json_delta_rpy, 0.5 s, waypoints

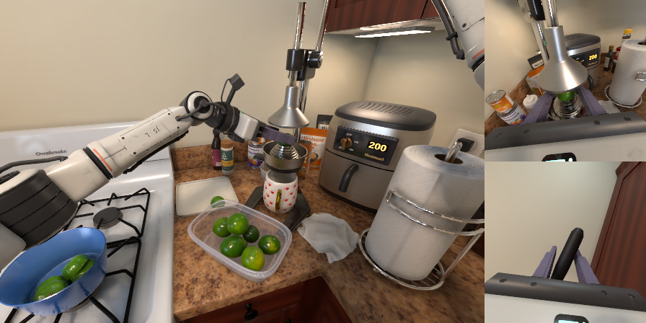R 778 -198 1609, 91 27 31, 22 -96 18, 44. L 692 -117 1173, 42 -82 -39, -89 -45 0, 64. Base. Head 0 29. Camera 161 -1 1378, 88 0 -48, 0 -100 0

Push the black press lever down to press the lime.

{"right": {"position": {"x": -0.2, "y": 1.1, "z": 0.3}}, "left": {"position": {"x": -32.1, "y": 62.9, "z": -1.9}, "rotation": {"roll": 0.0, "pitch": 0.0, "yaw": -0.1}}, "base": {"forward": -0.1, "left": 0.0, "turn_left": 0.0}}
